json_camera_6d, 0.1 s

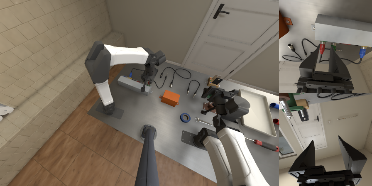R 446 -14 576, 26 -77 58, -97 -19 17, 75. L 56 -73 686, 10 26 96, -88 -42 21, 33. Camera 630, 0 -52 -85
{"right": {"position": [0.446, -0.014, 0.576], "rotation": [0.017, 0.606, 0.795, -0.966, -0.195, 0.170], "gripper": 0.075}, "left": {"position": [0.056, -0.073, 0.686], "rotation": [-0.458, 0.869, -0.186, -0.883, -0.420, 0.209], "gripper": 0.033}}

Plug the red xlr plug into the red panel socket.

{"right": {"position": [0.446, -0.014, 0.576], "rotation": [0.017, 0.606, 0.795, -0.966, -0.195, 0.170], "gripper": 0.075}, "left": {"position": [0.055, -0.073, 0.691], "rotation": [-0.459, 0.869, -0.184, -0.883, -0.422, 0.207], "gripper": 0.033}}
